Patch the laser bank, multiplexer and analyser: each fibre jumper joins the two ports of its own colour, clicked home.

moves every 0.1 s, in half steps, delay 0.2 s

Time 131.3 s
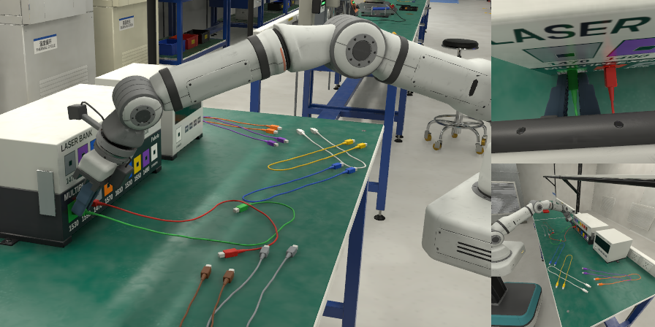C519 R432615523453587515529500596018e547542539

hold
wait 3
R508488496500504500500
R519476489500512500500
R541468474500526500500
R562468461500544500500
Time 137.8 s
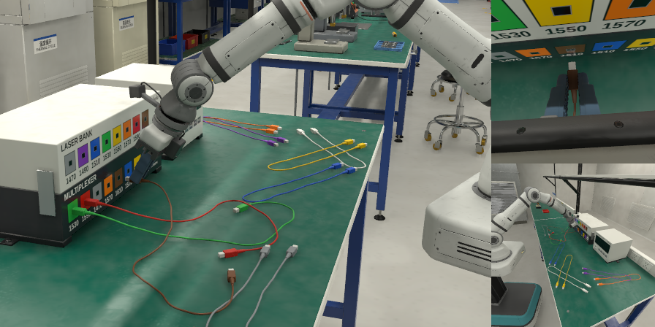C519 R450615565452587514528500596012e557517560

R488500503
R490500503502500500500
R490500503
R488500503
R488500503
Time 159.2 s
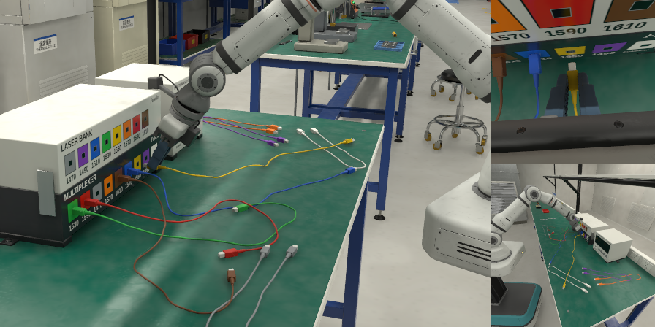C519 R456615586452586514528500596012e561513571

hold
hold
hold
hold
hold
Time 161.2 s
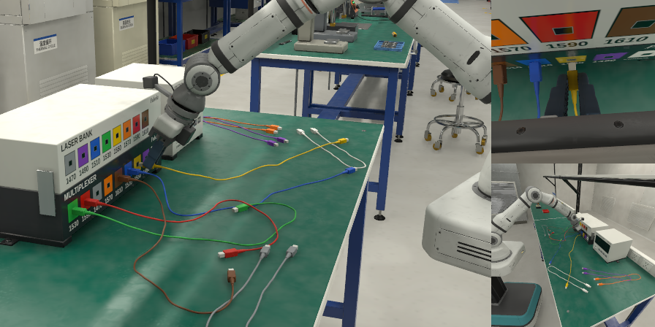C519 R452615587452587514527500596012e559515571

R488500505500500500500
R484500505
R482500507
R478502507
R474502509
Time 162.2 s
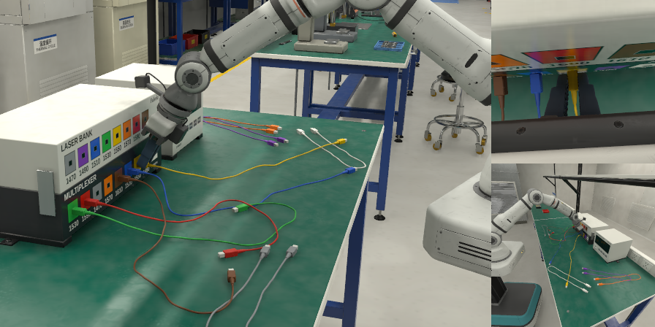C519 R450615588453587513527500596012e557518572

R502498500
hold
hold
R502498500500500500517
hold
hold
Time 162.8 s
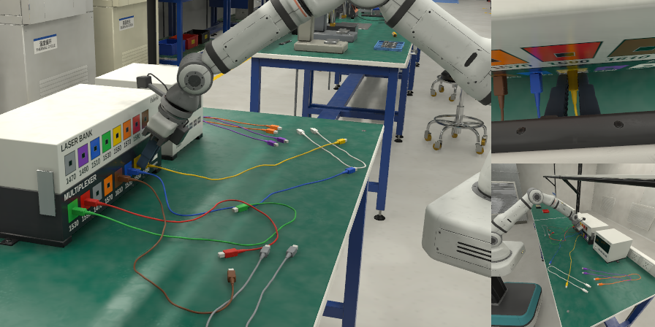C519 R450615588452587513527500596012e558517572

hold
hold
hold
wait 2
R508490494500504500500
R519480487500510500500
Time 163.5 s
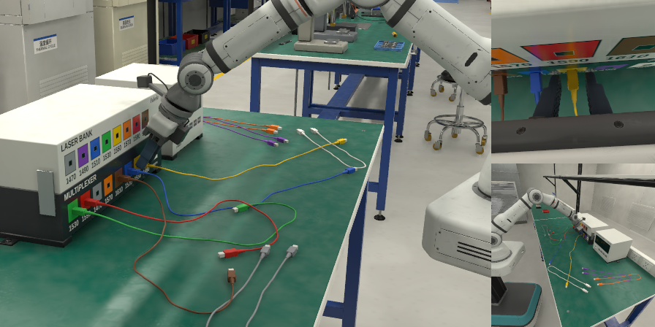C519 R450615588452587513527500596029e558517572

R536470468500520500500
R551470449500532500500
R566476429500542500500
R574482420500548500500
R577488414498552498500
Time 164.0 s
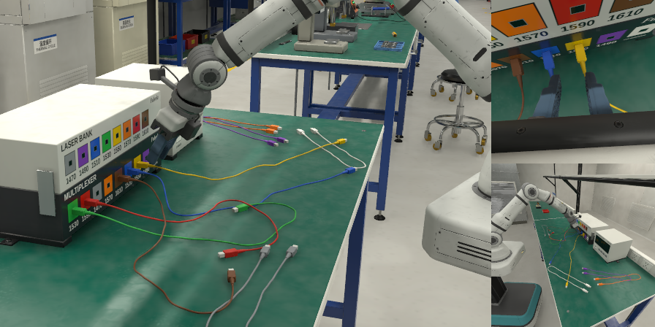C519 R461608577456586524548500587029e565508563

R577492412498554498500
R577498412500554500500
R577502410500554500500
R577504410500556498500
R577508410498556498500
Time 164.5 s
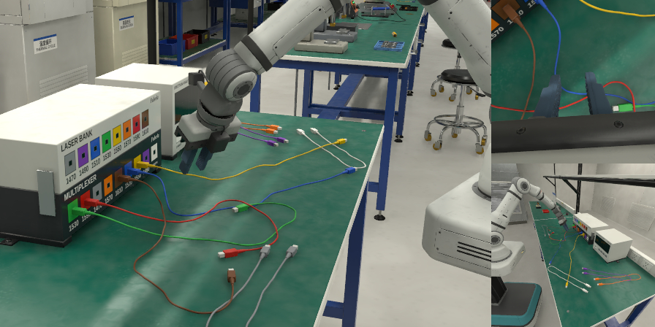C519 R482606554472586542584501555029e572502547

R577512410498554498500
R577512410500554498500
R577516410500554500500
R577520410498554500500
R575524414498552498500
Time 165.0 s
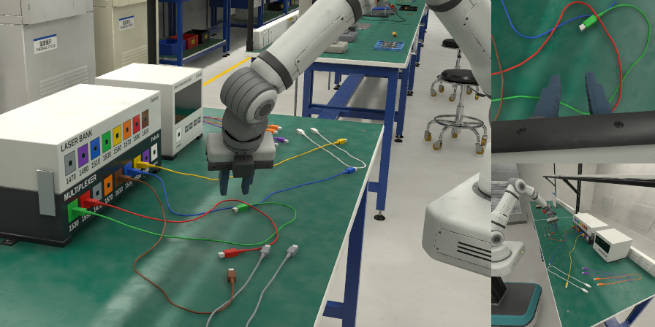C519 R503609530496586551600501507029e574505533

R570528420498550498500
R562534435498542498500
R549534453498534500500
R530530472498522500500
R515522489
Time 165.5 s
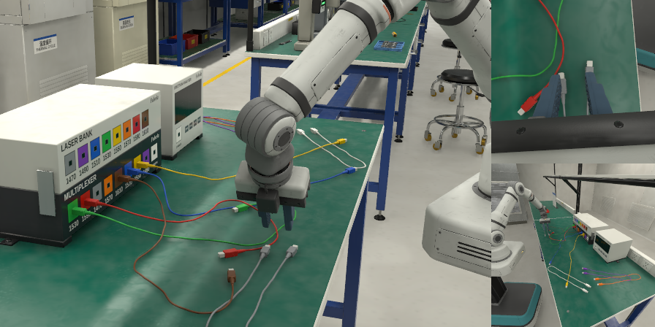C519 R521617511516586548594501467029e574510523

R506512498
R502504500500502500500
hold
hold
R505506510
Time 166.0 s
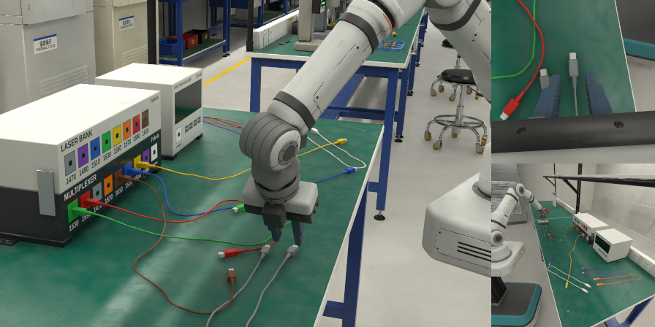C519 R523620510519586547593501462029e573512522

R509514521500502498500
R509524523
R507532516500502500500
R506530508
R502520502
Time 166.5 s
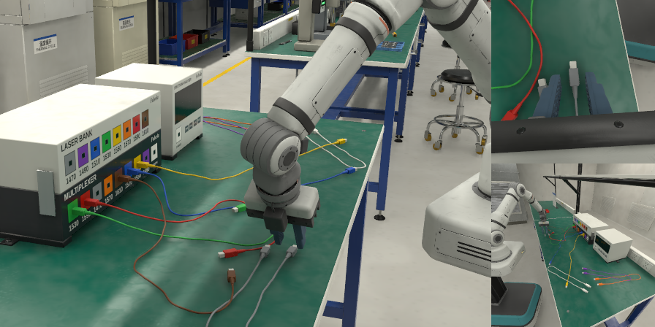C519 R524625514520586546592500461029e572512523

hold
R500502500
R500500500500500500472
hold
hold
hold
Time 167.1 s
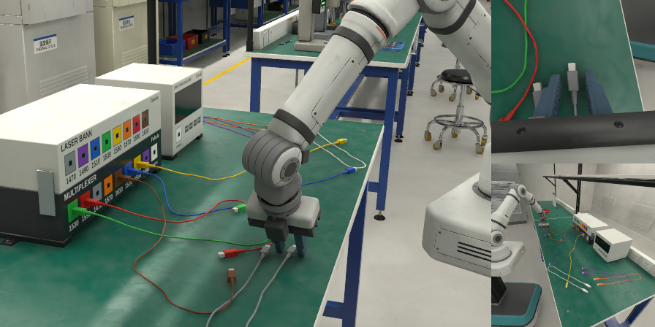C519 R525627514520586546592500461029e571514523

hold
hold
hold
hold
R496484502500496500500
R488468505500488500500
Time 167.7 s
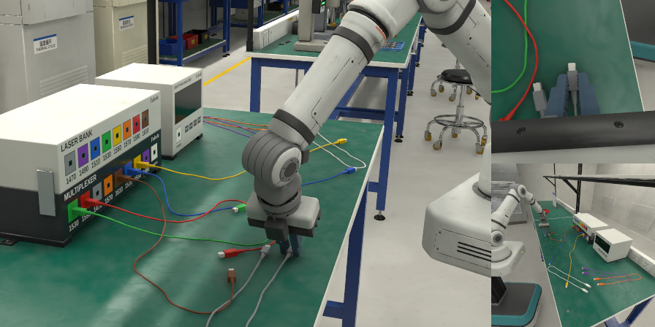C519 R525627514520586546592500461012e571514523

R465452514500472500500
R441444523500454500500
R416448532500438500500
R400456537500428502500
R390466540500424502500
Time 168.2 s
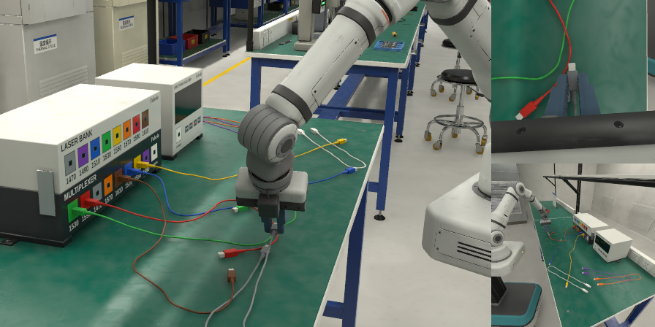C519 R512615519504587550600500493012e574509526

R386472542500424502500
R382480544500424502500
R380486544500426502500
R377494546500426500500
R377500546500428500500
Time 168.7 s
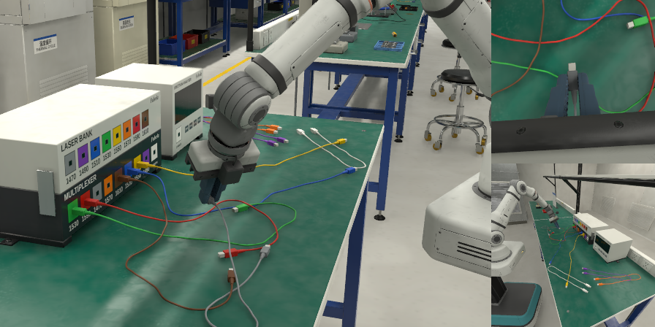C519 R481609530471587540581500559012e570507536

R378508544500434502500
R384514540500440502500
R402520535500454502500
R422524528498470502500
R449522517498484502500
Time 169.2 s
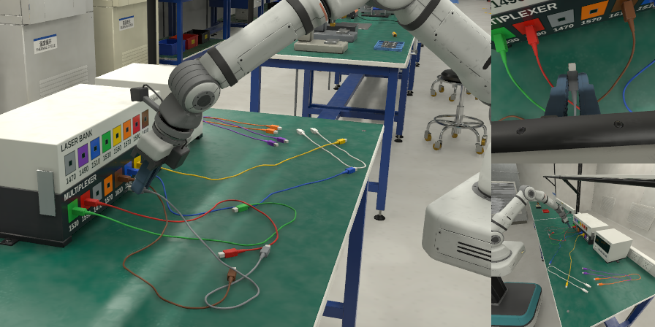C519 R450611541454587518536499593012e558518547

R471518510500492502500
R488510503
hold
hold
R502500500
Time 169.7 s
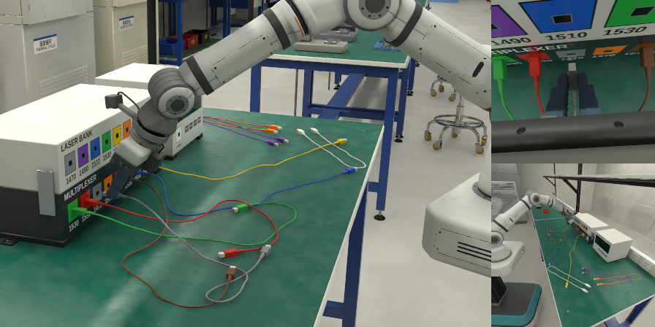C519 R442615543452586514528500596012e553524549

hold
R496500502
R492500504
R492500504
R492498504500498500500
R492498504
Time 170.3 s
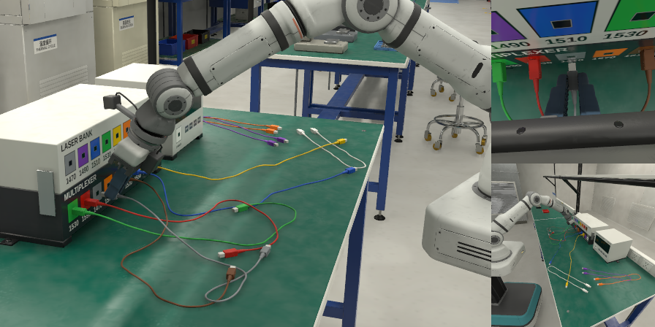C519 R441615544452587514528500596012e553525549

R490498503
R490498503
R488500505
R486500505
R482500507
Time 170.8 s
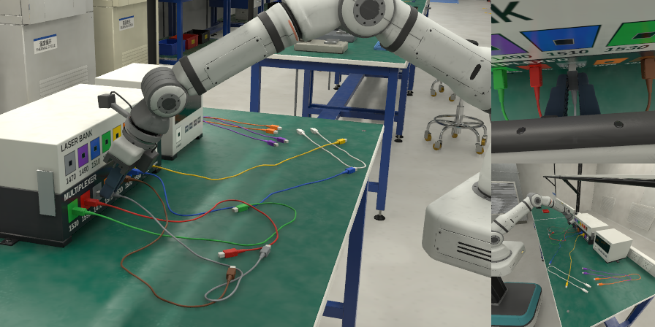C519 R439615544452587513528500596012e551528550

R480502507
R477502509
R484502507
hold
R492502506
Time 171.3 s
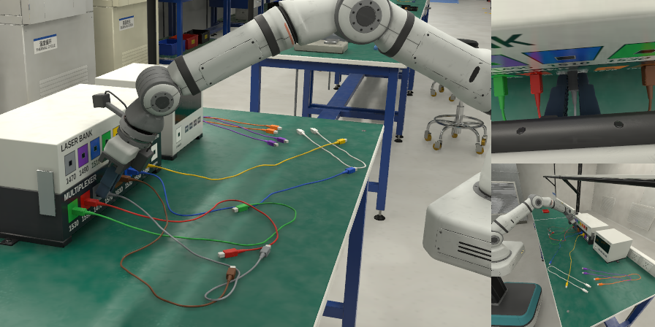C519 R437615545453587513528500596012e550530550

R498500502
R502500502
R504498500
hold
hold
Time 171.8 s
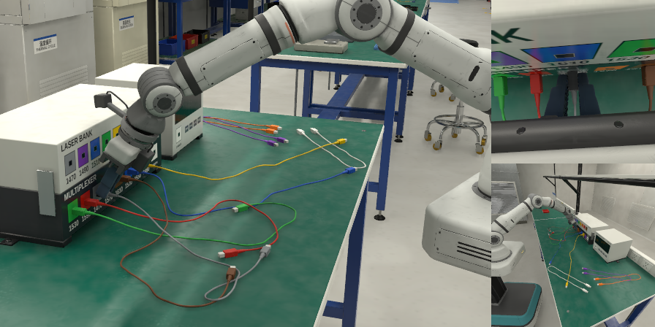C519 R437615545452587513527500596012e551528550

R504498500500500498517
hold
hold
R502498500
hold
hold
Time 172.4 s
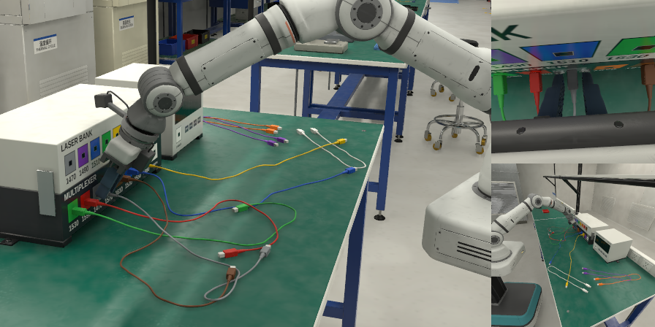C519 R438615545452587513527500596029e551528550

hold
hold
R510490505500504500500
R521480515500506500500
R540472538500510500500
R557474561500514500500
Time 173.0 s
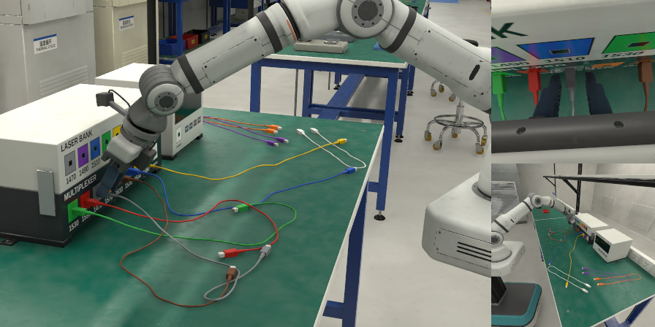C519 R440613546453587515530500596029e552525551

R570478580500518500500
R577482594500520500500
R579488600500520500500
R579492602500520500500
R577494602500520498500
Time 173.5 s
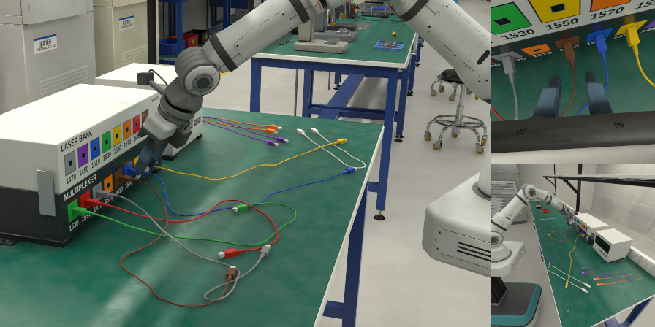C519 R458607568455587522545501589029e564509560

R577496604500520498500
R577498604502520500500
R575498604502520500500
R575498604500520498500
R575500604500518498500
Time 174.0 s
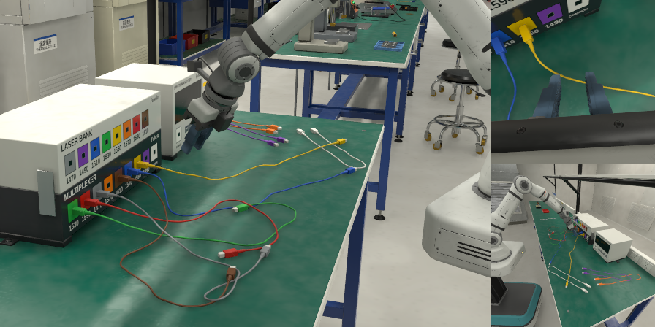C519 R479607597460586530560500580029e575499571

R575502604500518500500
R575504604500520500500
R574504606500520500500
R573504604500520500500
R573506604502518498500
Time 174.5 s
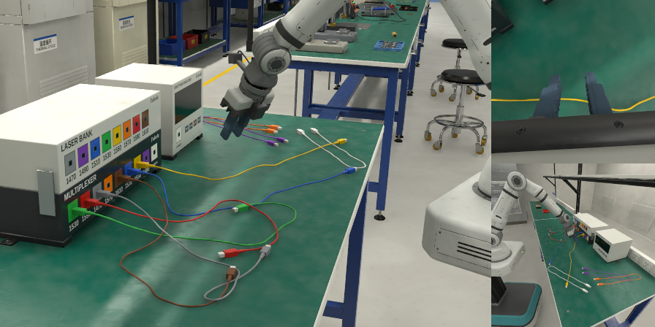C519 R499607625465587536573501568029e584494582

R572506606502518498500
R572508606500518500500
R572508606500520500500
R570510606502520500500
R570510606502518500500
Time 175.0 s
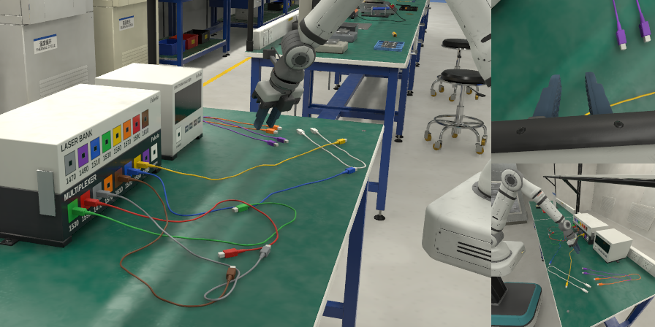C519 R518610654473587541584501554029e590494594

R572512606500518498500
R570516606500518498500
R567518604502518500500
R563520599502518500500
R554522585500514500500
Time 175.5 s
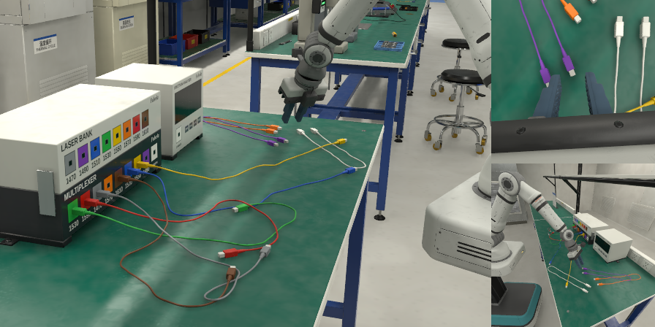C519 R537614683480587546592500539029e595498608

R541524566500510500500
R524522543502508500500
R511516525
R503508510
R502502504500500500500
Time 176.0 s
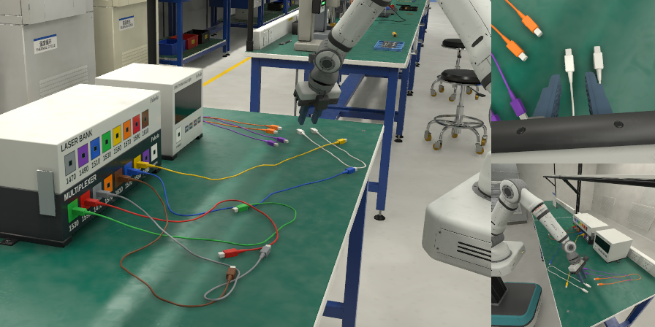C519 R546620699484586548595500531029e596504618

hold
hold
R491504510
R485512519
R483524521
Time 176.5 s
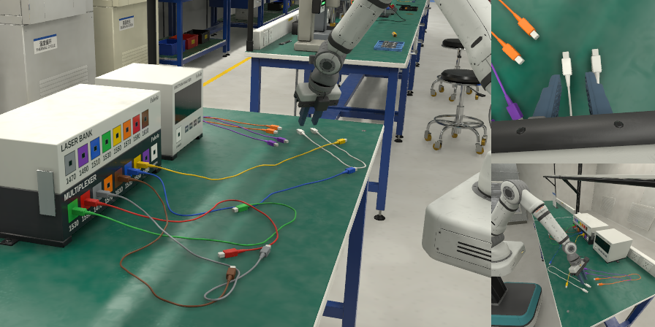C519 R546620700484586548595500531029e596505619

R485532517
R491528510500498500500
R498520502
hold
R500502500
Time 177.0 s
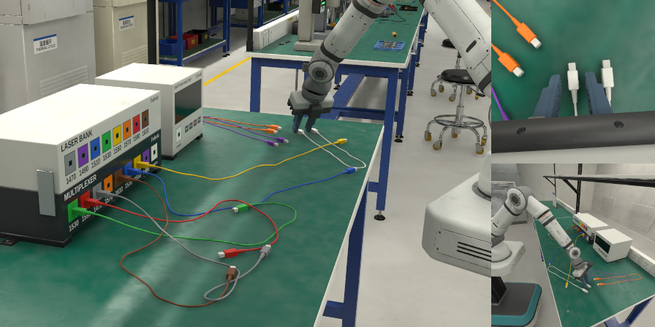C519 R543627704484587547595500532029e592511624

hold
R500500500500500500472
hold
hold
hold
hold
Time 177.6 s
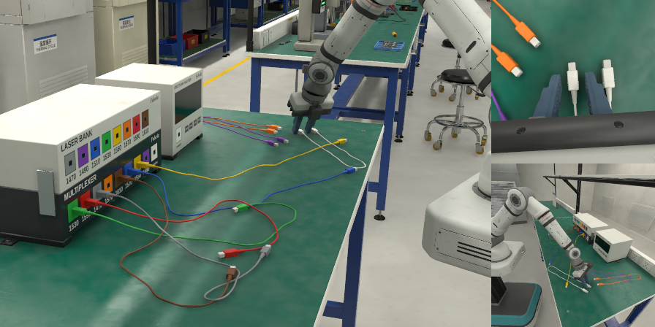C519 R543627704484587547595500532019e592511624

hold
hold
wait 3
R498486496500498500500
R493472488500494500500
R478458465500488500500
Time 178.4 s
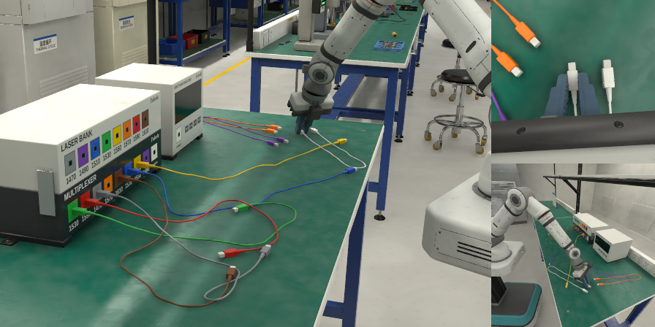C519 R543627703484587547595500532012e593511623

R461454442500482500500
R444456421500476500500
R435462408500474500500
R429468402500472500500
R427474400500472500500
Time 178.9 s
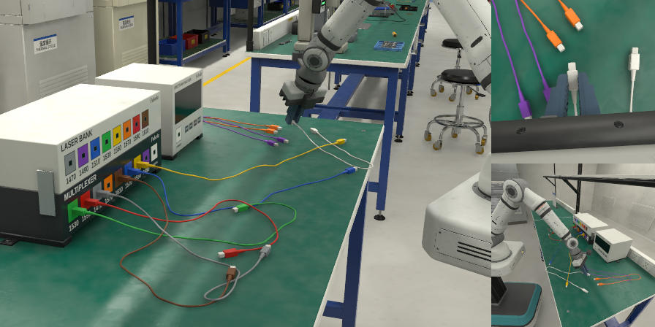C519 R531615687476586544588500548012e592502612

R427480400498472500500
R427484402498472500500
R427486402500472502500
R425488400500472502500
R423490400500472500500
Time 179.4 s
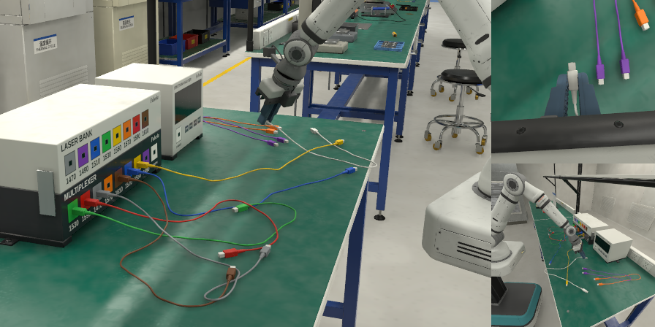C519 R512610660465587536572500569012e588497599

R423494402500472500500
R423496404498474500500
R421498404498474500500
R419500406500472500500
R419506408500474502500
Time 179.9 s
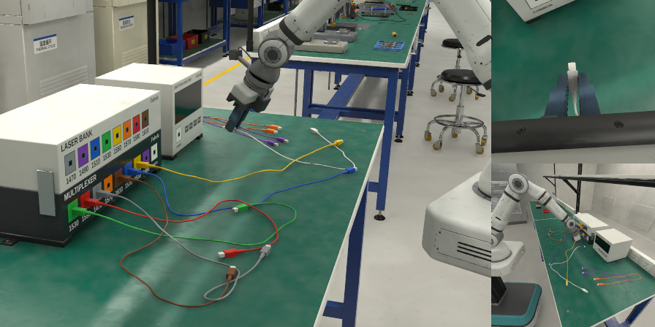C519 R491608633458587526552500585012e581498589

R416510413498476502500
R418514420500476500500
R425518438500480500500
R438520457500486502500
R457520478
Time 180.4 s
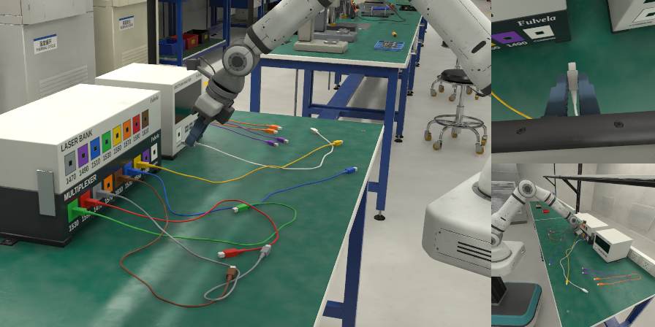C519 R469611611453587516532500595012e569506582

R474516493500496500500
R488508499500498500500
hold
hold
hold
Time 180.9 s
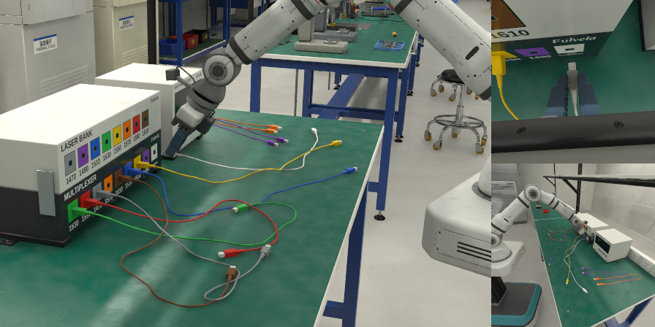C519 R462615608452587514528500596012e564511582

hold
R494498502498500500500
R488498503
R486500505
R486500505
R486500503
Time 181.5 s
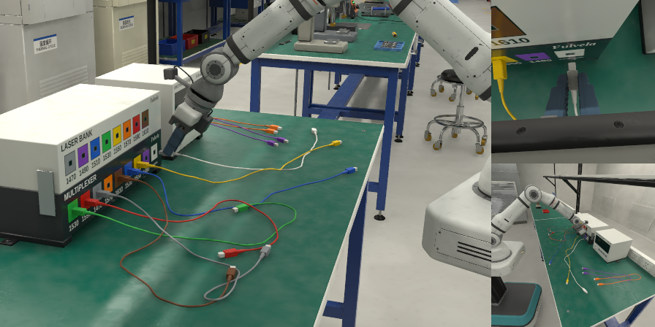C519 R460615608452587513528501596012e563512582

R488500503
R490500503
R490498505500500500500
R486500507
R484500507
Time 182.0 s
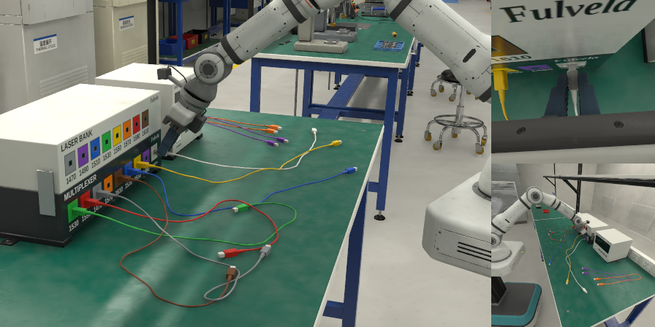C519 R457615609453587513528501596012e561515583

R482502507
R479502509
hold
R484502507
R490500505
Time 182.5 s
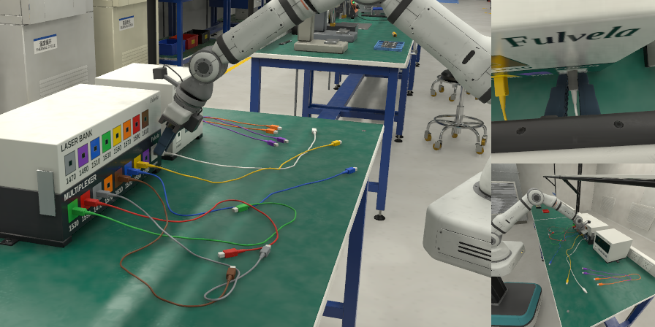C519 R456615609454588513528501596012e560517583

R498500504
R500498502
R502498502
R504498502
hold
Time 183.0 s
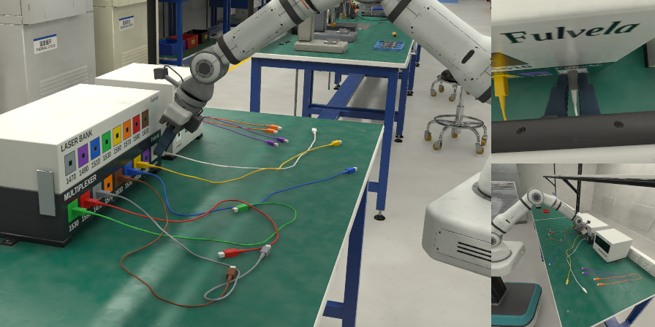C519 R456615609452587513528501596012e561516583

hold
R504498502500500498517
hold
hold
hold
hold
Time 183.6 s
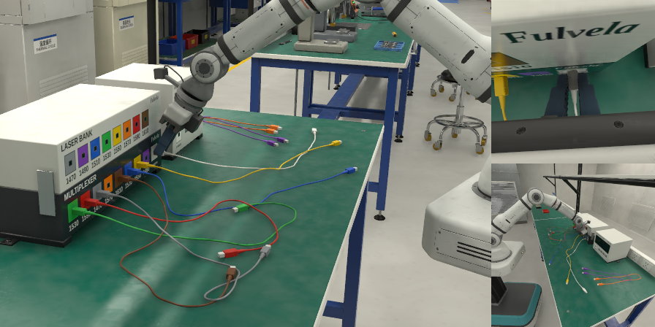C519 R456615609452587513528501596012e561515583

hold
hold
hold
hold
hold
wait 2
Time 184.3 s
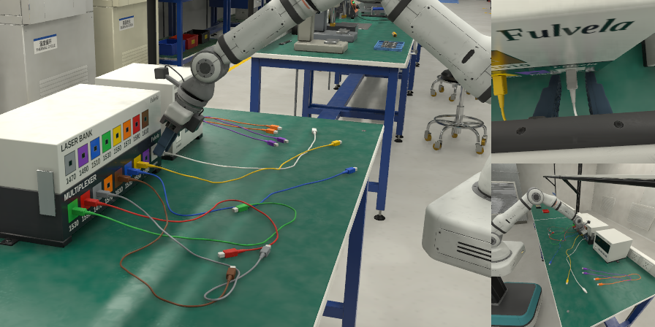C519 R456615610453587513528501596029e561515583

R508490502500504500500
R520478507500508500500
R543470524500516500500
R562472543500524500500
R577476560500530500500
R586482569500532500500
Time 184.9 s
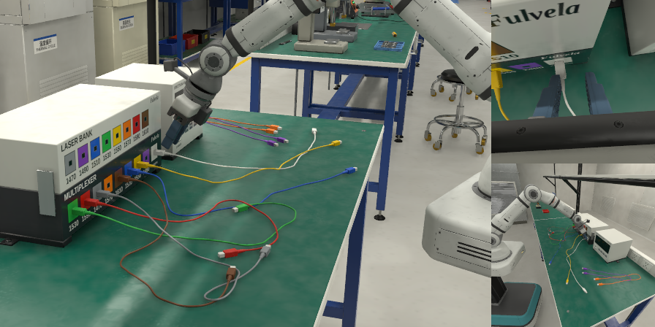C519 R465609615454587518539501592029e567509583

R590488577500534500500
R590492579500536500500
R588496579502536500500
R586498579502534498500
R586502581500534498500
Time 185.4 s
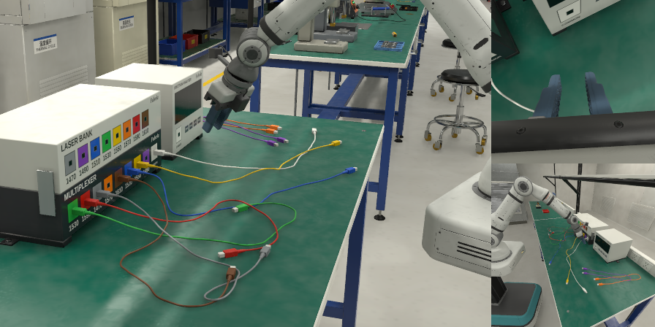C519 R488606636462587532566501575029e579499588

R586502583500534500500
R588504581500534500500
R586504581500534498500
R584508583500534498500
R584510583502534500500
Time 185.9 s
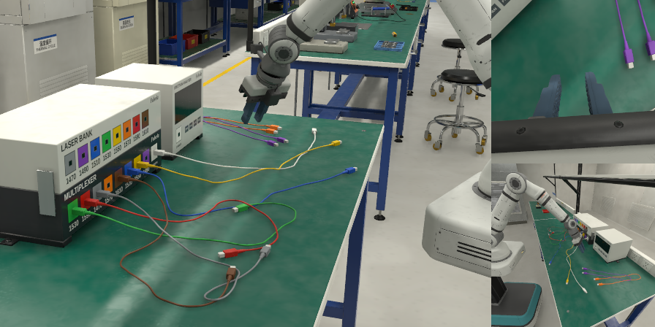C519 R512607658474587542586501551029e587497595

R586512583502534500500
R584512583500534498500
R582514582500534498500
R582518582500532500500
R580522580502532500500
